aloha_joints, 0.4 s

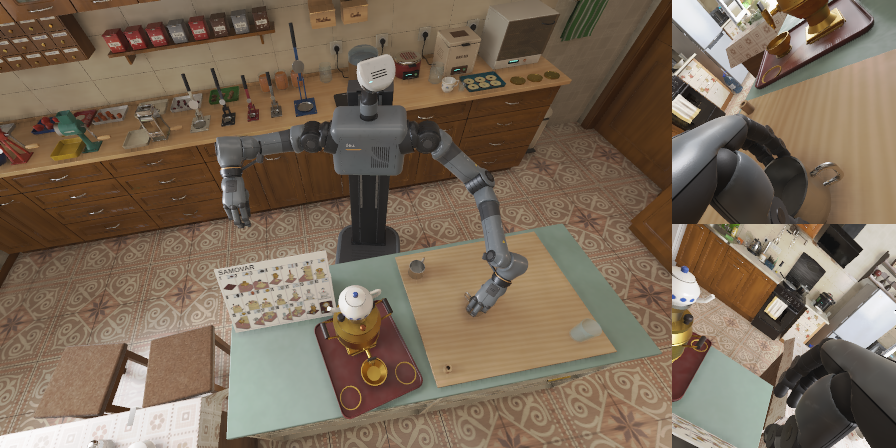R joints 5 81 30 125 83 -81 23, 503 -372 485, 18 3 -98, 97 17 18, 28, tips 17 25 123, 26 69 125, 6 69 124, -13 40 66. L joints 10 53 -8 83 78 -60 -43, 558 440 60, 0 0 -100, -78 62 0, 65, tips 17 -6 123, 27 -86 124, 6 -88 125, -13 -40 66. Torso joints 678. Base. Camera 1070 33 1238, -59 -12 -80, -10 99 -8
[0.174, 0.930, -0.137, 1.447, 1.369, -1.049, -0.756, 0.67, 0.017, -0.006, 0.123, 0.027, -0.086, 0.124, 0.006, -0.088, 0.125, -0.013, -0.040, 0.066, 0.086, 1.412, 0.532, 2.177, 1.449, -1.407, 0.409, 0.29, 0.017, 0.025, 0.123, 0.026, 0.069, 0.125, 0.006, 0.069, 0.124, -0.013, 0.040, 0.066, 0.678, 0.000, 0.000, 0.000]

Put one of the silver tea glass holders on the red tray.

[0.175, 0.931, -0.137, 1.447, 1.369, -1.049, -0.756, 0.46, 0.018, -0.023, 0.123, 0.026, -0.076, 0.124, 0.006, -0.079, 0.124, -0.013, -0.040, 0.064, 0.086, 1.412, 0.532, 2.177, 1.449, -1.407, 0.409, 0.29, 0.017, 0.025, 0.123, 0.026, 0.069, 0.124, 0.006, 0.069, 0.124, -0.013, 0.040, 0.066, 0.678, 0.000, 0.000, 0.000]
